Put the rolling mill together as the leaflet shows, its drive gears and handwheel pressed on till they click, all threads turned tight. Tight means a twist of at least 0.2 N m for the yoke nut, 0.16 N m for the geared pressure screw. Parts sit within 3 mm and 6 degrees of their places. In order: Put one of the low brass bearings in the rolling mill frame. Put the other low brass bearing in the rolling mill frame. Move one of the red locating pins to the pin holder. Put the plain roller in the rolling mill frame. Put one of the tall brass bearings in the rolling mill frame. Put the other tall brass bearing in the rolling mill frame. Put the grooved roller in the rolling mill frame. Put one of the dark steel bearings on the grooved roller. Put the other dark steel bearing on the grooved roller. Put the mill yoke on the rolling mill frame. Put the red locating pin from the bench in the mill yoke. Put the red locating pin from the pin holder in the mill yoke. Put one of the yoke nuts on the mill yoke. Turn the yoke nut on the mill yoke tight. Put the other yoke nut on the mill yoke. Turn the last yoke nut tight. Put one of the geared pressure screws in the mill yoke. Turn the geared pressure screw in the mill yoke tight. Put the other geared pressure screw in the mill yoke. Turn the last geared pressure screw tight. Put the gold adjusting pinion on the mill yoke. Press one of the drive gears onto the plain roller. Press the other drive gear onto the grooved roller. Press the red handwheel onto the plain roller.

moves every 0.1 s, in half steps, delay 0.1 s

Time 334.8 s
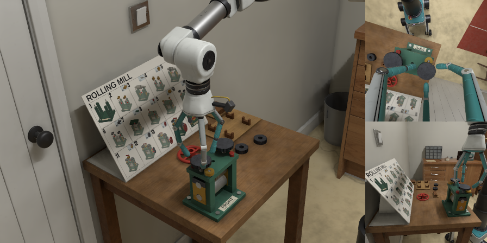C533 R499697509500600501420500440063t500462700i533519700m468519700e547603580

hold
hold
R502500496
hold
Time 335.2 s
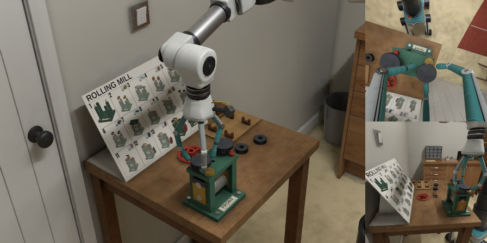C533 R499700509500600501420500440063t500462700i533519700m468519700e547604580

hold
Rt500506500i495497500m505497500
Rt500511500i490494500m510494500
Rt500503499i496498499m504497499
Rt500506498i490495497m510494497
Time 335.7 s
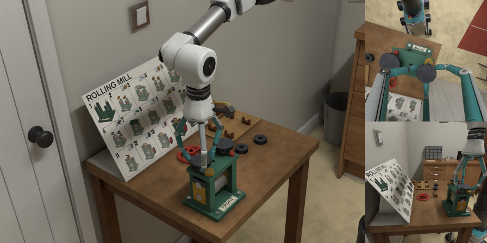C533 R499700508500600501420500440053t500468699i528516699m471517700e547604580

Rt500512496i483490494m518489494
R502498498t500515496i479488494m522488493
Rm521488494
Rt500514497
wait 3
R502496498500512500500
R502496498500528500500
R502498498500556500500
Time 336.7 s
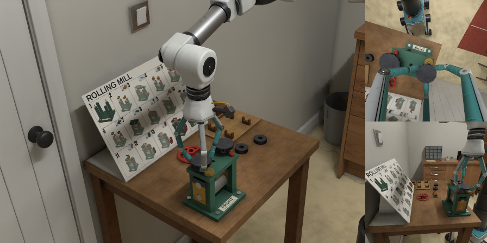C533 R499701509500600501419500441050t500470698i527516699m473516699e547604580

R502498498500584500500e500496500
R502498498500616500500
R502498498500638500500
R502498498500652500500
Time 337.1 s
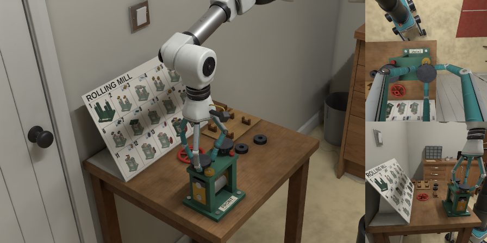C533 R500701509500600500401500485050t500470698i528515699m473516699e547604580

R502498498500658500500
R502498498502662502500
R502498498502664502500e498494496
R502498498502664502500t500513497i478490494m519487494
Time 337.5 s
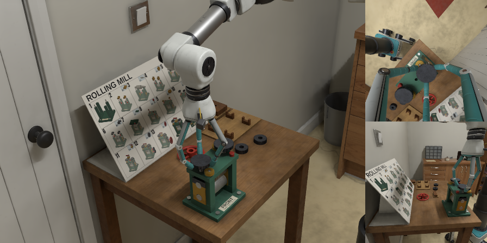C533 R500701508500600501423500564050t500470698i528515699m474516699e547603579

R502498498500664502500
R502498498500662502500
R502498500500662502500
R502498498500662500500e500494500
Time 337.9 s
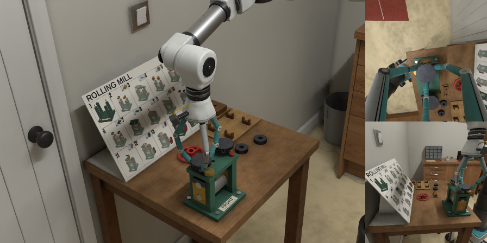C533 R499701508500600501500499600050t500469698i528515699m473515699e547603579

R502498498500664500500
R502498498500664500500
R502498498500664502500
R502498498500662502500t500515497i479492494
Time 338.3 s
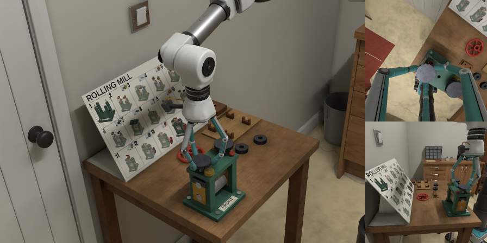C533 R499701508500600500577500564050t500469698i527515699m473515699e547602579

R502498498502662500500
R502498498500662500500e498492496
R502498498500664500500
R502498498500664502500
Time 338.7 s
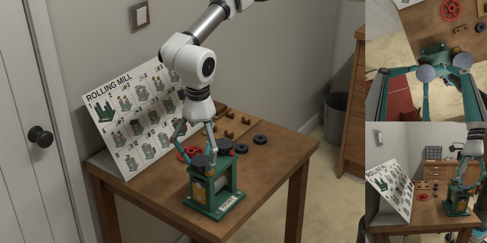C533 R499701508500600500598500482050t500469698i527516699m473515699e547601579

R504498498502664500500t500514497i481490495
R502498498502662500500
R502498498500662500500
R502498498500662500500e498490498
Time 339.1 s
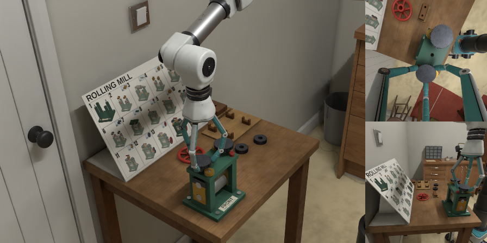C533 R499701509500600501549501413050t500469698i526516699m472515699e546600578

R502498498500658502500
R502498498500626500500
R502496498500588500500i480489494m521488494
R502496498500550500500
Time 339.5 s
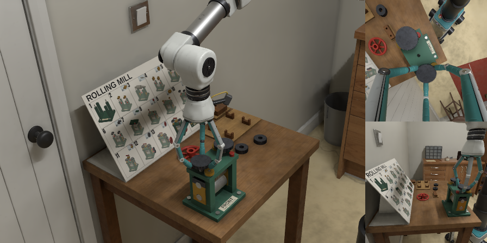C533 R499701509500600500474500404050t500470698i527516699m472515699e546598578

hold
hold
hold
hold
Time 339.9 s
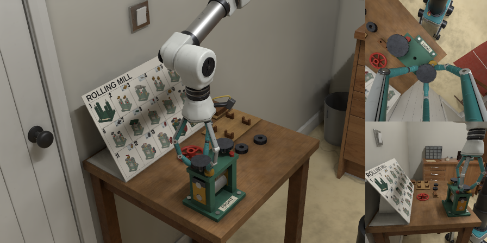C533 R499701509500600500459500409050t500470698i527516699m473516699e546598578

hold
Rt500510498i485491496m516491496
R502498498500496500500t500503500i495497499m505497499
R502498498500488500500t500499500i501500500m499500500
R502498498502478500500t500499500i501501500m499501500
R502498498502454500500t500498500i501501500m499501500
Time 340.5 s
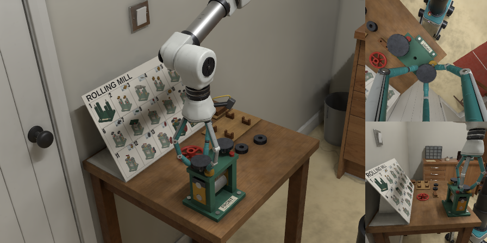C533 R499701509500600500464500407054t500468699i529517699m471517699e546598578

R502498496500426500500t500498500i502501500m499501500
R502498496500394500500t500496500i503501500m497502500
R502498498500366498500t500497500
R502498498500350498500i502501500
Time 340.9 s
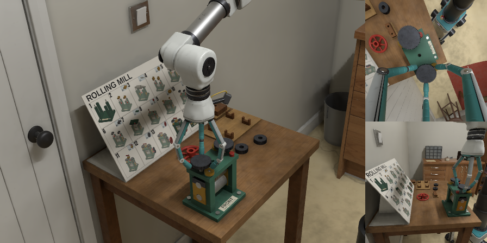C533 R500701509500600500512500401060t500464699i531518699m468518699e546599578

R500498496500340500500t500498500m499501500
R502498496500338500500t500498501i501501500
R502498496500336500500m499500500
R502498498500336500500m499500500
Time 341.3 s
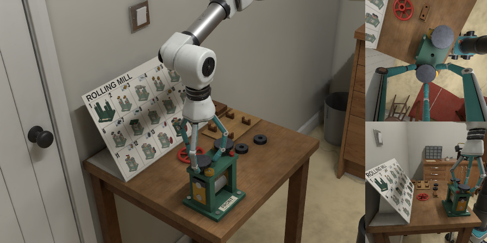C533 R500701509500600500583500444063t500462699i532519699m467519699e547601579

R500498498500336500500e498504498
R500498498500336500500
R502498498500334500500
R502498496500334500500
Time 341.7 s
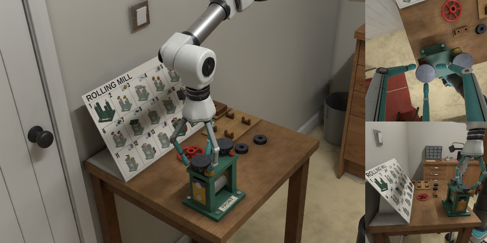C533 R499701509500600500596500529063t500462699i533519699m467519699e547601579

R502498498500336500500
R502498498500336500500
R502498498500336500500
R502498496500336500500
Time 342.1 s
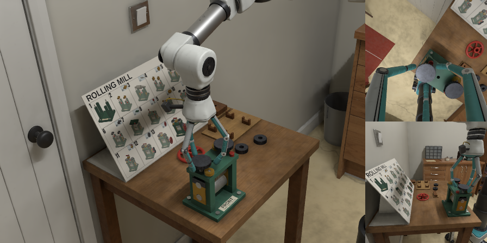C533 R500701509500600500538500592063t500462699i533519699m467519699e547603579

R502498496500336500500e500500500
R502498498502336500500
R500498498502334500500
R500498498500334498500
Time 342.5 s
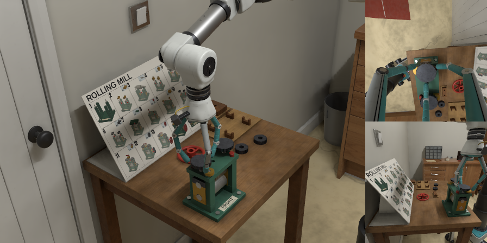C533 R500701509500600501453499588063t500462699i533519699m467519699e547602579

R500498496500336498500
R502498498500336498500
R502498498500336500500
R502498498500336500500
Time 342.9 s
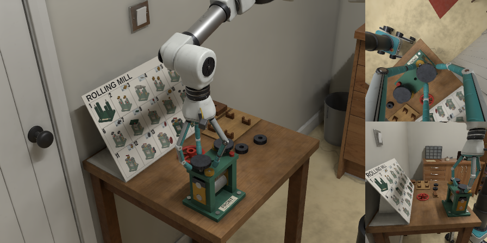C533 R500701509500600500402500519063t500462699i533519699m467519699e547604580

R502498496500342500500
R502498496500372500500
R500498496500410500500
R500498498502450500500
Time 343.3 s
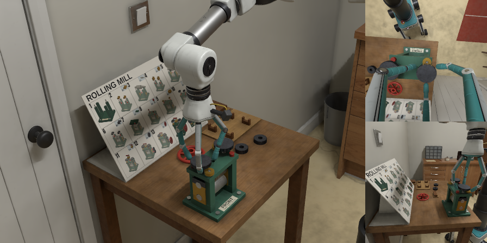C533 R500701509500600500412500453063t500462699i533519699m467519699e547604580

hold
hold
hold
hold
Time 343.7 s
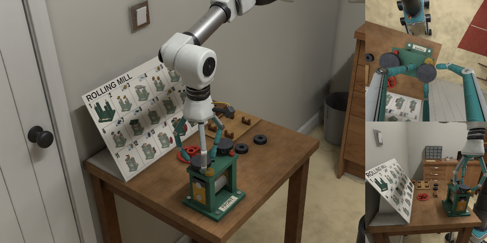C533 R499701509500600501420500440063t500462699i533519699m467519699e547604580

hold
Rt500505500i496497500m505497500
R502498496500502500500i492495500m509495500
R502498496500504500500t500505500i496498500m504498500
R502498498500508500500t500505500i501500500m504498500
R502500498500516500500t500503499i496498499m505497499
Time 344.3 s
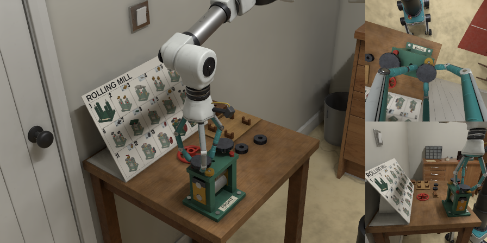C533 R499701509500600501419500441053t500467700i529517699m471516700e547604580

R502500498500526500500t500509498i487493497m513492497
R502500498500552500500t500514496i478488494m520487494e500496500
R502498498500578500500t500515496i477488493m521486493
R502498498500612500500t500515496i478489494
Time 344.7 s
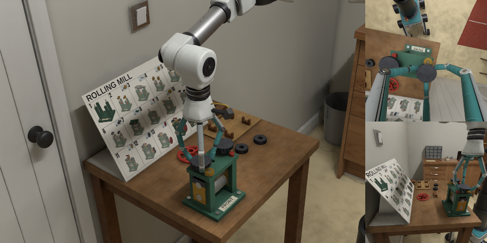C533 R499701509500600501412500452050t500470699i528516699m473516699e547604580

R500498498500636500500
R500498498500652502500i477489494
R500498498500658502500
R500498498500662502500
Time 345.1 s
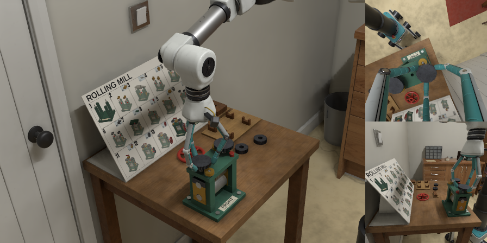C533 R499701509500600501403500525049t500470699i528515699m473516699e547604579

R500498498500662500500e500496500
R502498498500662500500
R502498498500662500500
R502498500502664502500
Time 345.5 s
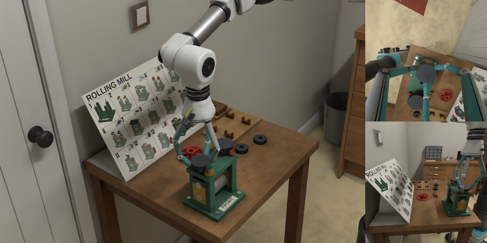C533 R499701508500600500447500585049t500469699i528515699m473515699e547603579

R502498500502664502500
R502498500502664502500i478490494m521489494
R502498498500662502500e500494500
R502498498500662502500
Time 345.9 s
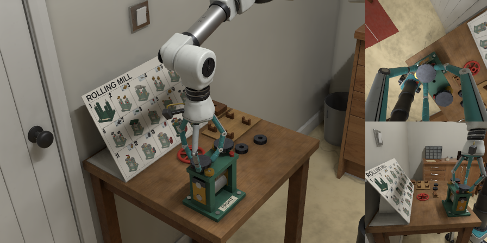C533 R499701508500600501542499591049t500469699i527515699m473515699e547603579

R502498500500662500500
R502498498500664500500
R502498498500664500500
R502498498500664502500e496490494
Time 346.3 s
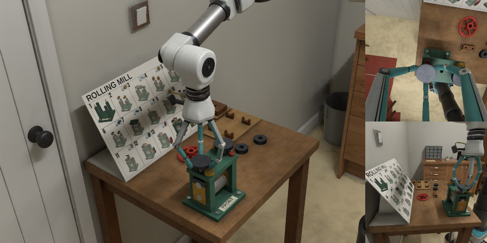C533 R499701508500600500597500526049t500469699i527515699m473515699e547602579

R502498498502662502500
R502498498502662500500
R502498498500662500500
R502498498500664500500
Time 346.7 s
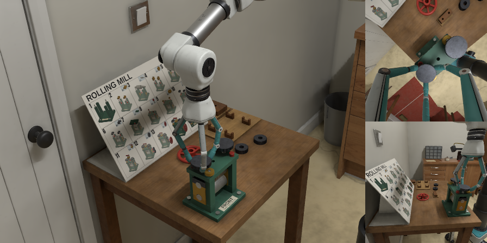C533 R499701508500600501582500443049t500469698i527515699m473515699e546600578

R502498498500664502500
R502498498502664502500
R502498498502656500500
R502498498500626500500
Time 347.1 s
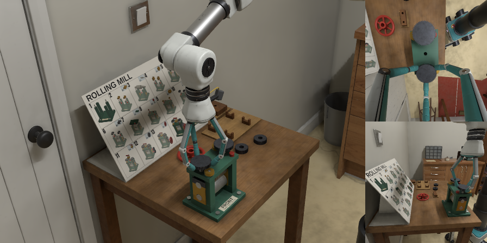C533 R499701509500600501508501400049t500470698i527516699m473516699e546599578

R502498498500588500500
R502498498500550500500
hold
hold
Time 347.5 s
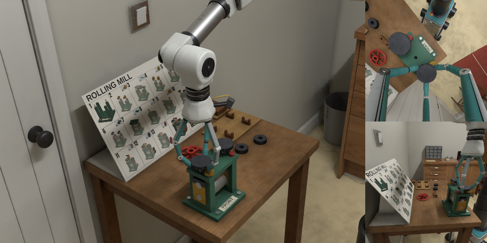C533 R499701509500600500462500408049t500470698i527516699m473516699e546599578

hold
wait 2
Rt500507499i489495498m511494498
R502498498500496500500t500501500i500500501m500500501
R502498498500490500500t500499500i501500500m499500500
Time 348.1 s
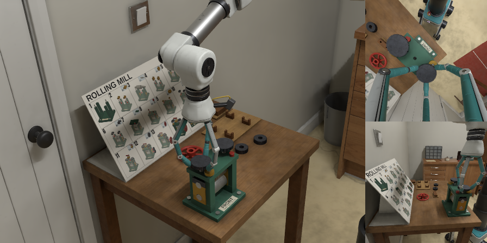C533 R499701509500600500460500408050t500469699i528516699m473516699e546599578

R502498498502478500500t500498500i501501500m499501500e498496498
R502498496502454500500t500498500i501501499m499501499
R502498496500426500500t500497500i502501500m498501500
R502498496500392500500t500496500i504502500m496502500
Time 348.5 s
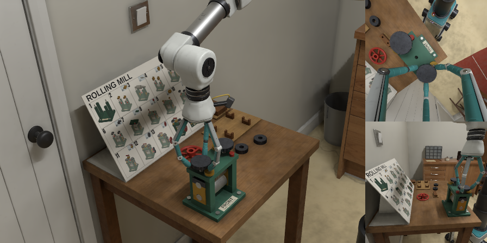C533 R499701509500600501479501402056t500467699i530518699m470517699e546599578

R502498498500366500500t500496500
R500498498500350500500t500497501i502501500
R500498496500342500500t500498501
R502498496500338498500
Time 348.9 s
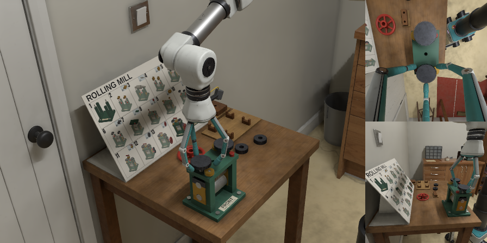C533 R499701509500600500552500414064t500462699i533519699m467519700e546600579

R502498498500336498500
R502498498500336500500e498504498
R500498498500336500500
R502498498500336500500
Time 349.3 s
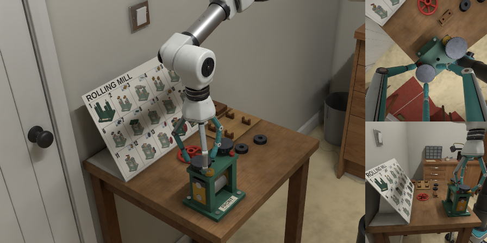C533 R499701509501600500597500474064t500462700i533519699m467519700e547601579

R502498498500336500500
R502498498500336500500
R502498498500336500500
R502498496500334500500
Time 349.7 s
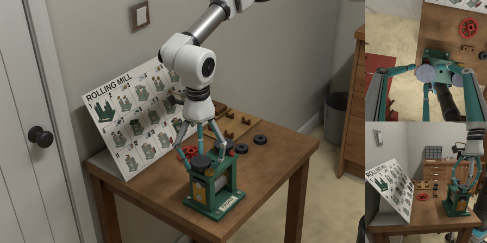C533 R499701509500600501581500558064t500462700i533519699m467519700e547602579

R502498496500334500500
R500498496500336500500
R500498498500336500500
R500498498500336498500e502502502
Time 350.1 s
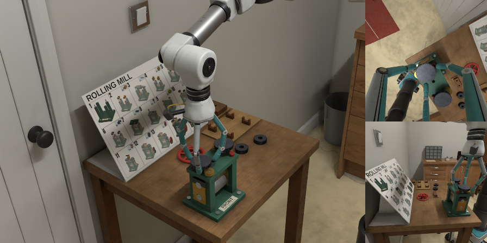C533 R499701509500600500495500600064t500462700i533519699m467519700e547603579

R502498498500336498500
R502498498500336498500
R502500498500336500500
R502498498500336500500
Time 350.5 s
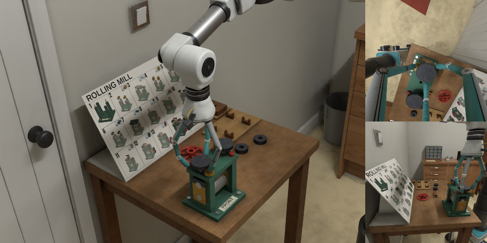C533 R499701509500600500420500559064t500462700i533519699m467519700e547604579

R502498498500336500500
R502498496500336500500
R500498496500342500500
R500498496500372500500
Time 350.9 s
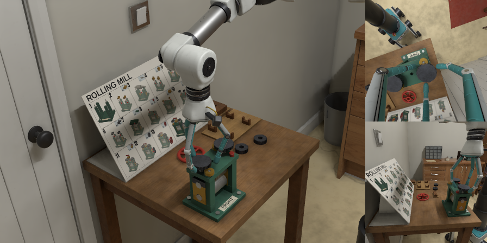C533 R499701509500600500401500487064t500462700i533519699m467519700e547604580

R500498498502410500500
R502498498502450500500
hold
hold
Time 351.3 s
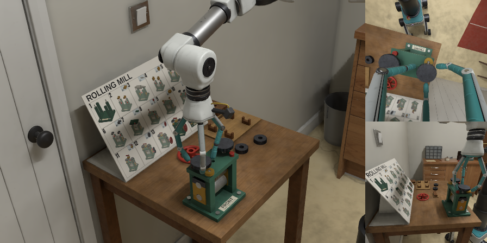C533 R499701509500600501419500441064t500462700i533519699m467519700e547605580

hold
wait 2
Rt500505500i496497500m505498500
R500498496500502500500
R500498496500504500500t500505500i496498500m505497500
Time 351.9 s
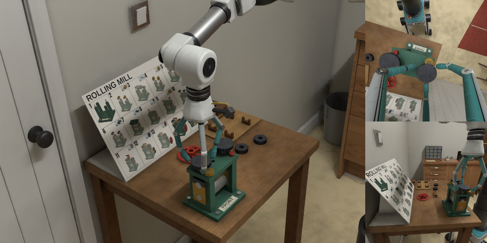C533 R499701509500600501420500440059t500465700i531518700m469518700e547605580

R500498496500508500500t500505500i495498500m504497500
R500498498500516500500t500505500i495498500m504497500
R502498498500526500500t500503499i497498499m504498499
R500500498500552500500t500509498i489494497m511493497e500496500
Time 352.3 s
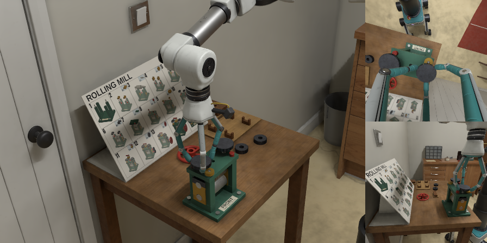C533 R499701509500600501417500445052t500468700i529516700m472516700e547605580

R500500498500580500500t500515496i480489494m519488494
R500498496500612500500t500517495i477488493m521487493
R502498496500636502500
R502498496500650502500m520488494
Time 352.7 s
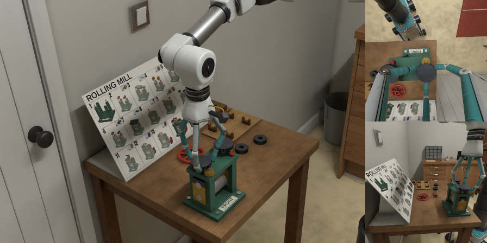C533 R499701509500600501401500485049t500469699i528515699m474515699e547604579

R500498498500658502500i478489494
R500498498500660500500e500492500
R500498498500662500500
R500498498500664500500
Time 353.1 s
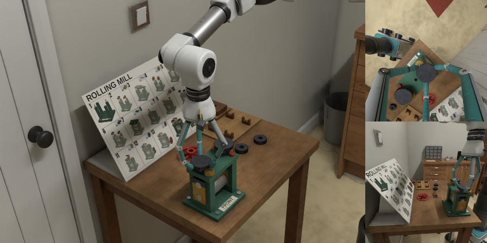C533 R499701509500600500416500555049t500469699i528515699m474515699e547604579

R500498498502664502500
R500498498502664502500
R500498498502662502500
R500498500500662502500
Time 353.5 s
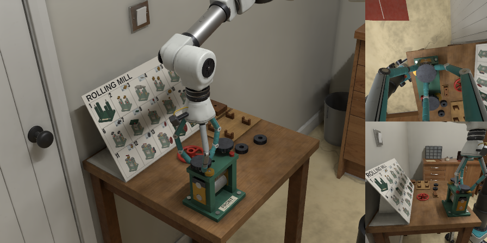C533 R499701508500600501500499600049t500469699i527516699m473515699e547603579

R500498500500662502500
R500498500500664502500
R500498500500664502500e498494498
R502498500500664500500
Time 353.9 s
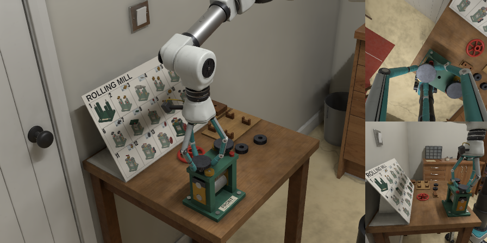C533 R499701508500600500569500572049t500469699i527516699m473515699e547603579

R502498500500662500500
R502498500500662500500t500516497i480487494m522489494
R502498500502662500500
R502498500502664500500
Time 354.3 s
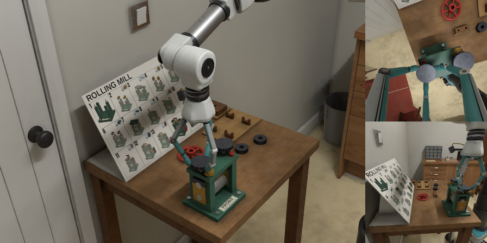C533 R499702508500600500598500483049t500469699i527516699m473515699e547601579

R502498498502664500500
R502498498502664502500
R504498498502662502500e496486494
R504498498500662502500i478489493m521486493
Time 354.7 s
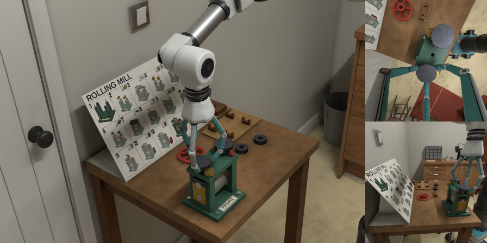C533 R499702509500600501549500413049t500470699i528515699m474517699e546600578

R502498498500656500500
R502498498500626500500
R502498498500588500500
R502498496500550500500
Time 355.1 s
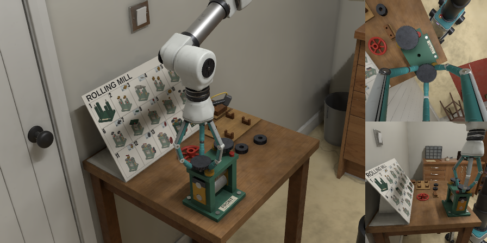C533 R499702509500600500474500403049t500470699i528516699m474516699e546599578

hold
R502498498500510500500
hold
hold
